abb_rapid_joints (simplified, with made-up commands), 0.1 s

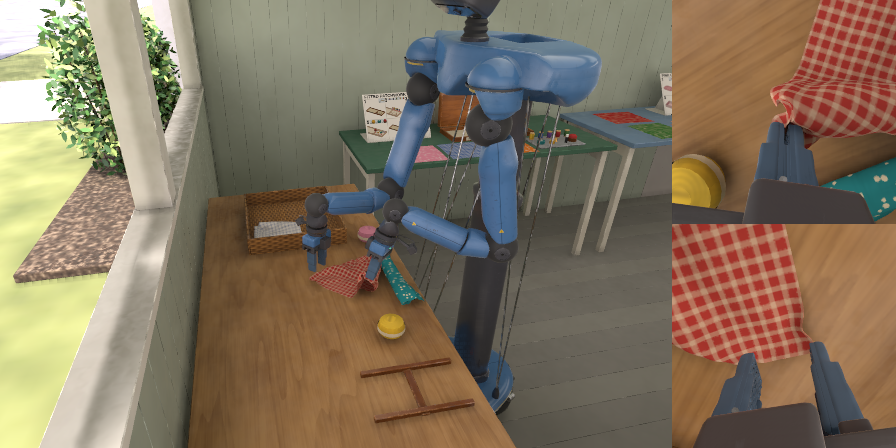R joints -24 15 89 0 -103 -107, 498 -35 67, 3 0 -100, 76 65 2, 40. L joints -24 -19 131 -8 -96 -18, 355 124 107, 31 0 -95, -62 -76 -20, 2. Torso joints 723. Base. Camera 714 1256 929, -19 -86 -48, -97 22 -2
T_ROB_R: MoveAbsJ [-23.6,15.4,89.0,-0.4,-102.8,-107.0], v10, fine, tool0;
T_ROB_R: g_MoveTo 40.4;
T_ROB_L: MoveAbsJ [-24.2,-18.8,131.4,-7.6,-96.1,-18.0], v10, fine, tool0;
T_ROB_L: g_MoveTo 1.9;
Set_torso [722.9];
Set_base [0.0,0.0,0.0];

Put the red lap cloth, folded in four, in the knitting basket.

T_ROB_R: MoveAbsJ [-23.7,17.7,82.9,0.0,-100.1,-112.0], v300, fine, tool0;
T_ROB_L: MoveAbsJ [-24.2,-18.8,131.4,-7.5,-96.1,-18.0], v10, fine, tool0;
T_ROB_L: g_MoveTo 3.4;
Set_base [0.0,0.1,0.0];
